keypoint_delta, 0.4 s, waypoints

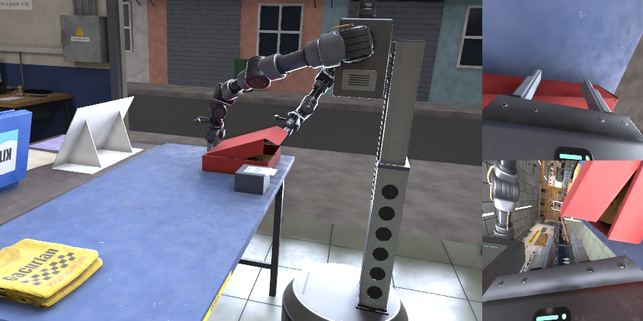R 227 374 1833, -33 2 -95, -37 92 14, 32. L -117 478 1782, -12 95 28, 27 -24 93, 80. Base. Camera 1331, 1 28 96, 100 -4 0

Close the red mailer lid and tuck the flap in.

R517478488468500509484521513 L500500500 B500500500
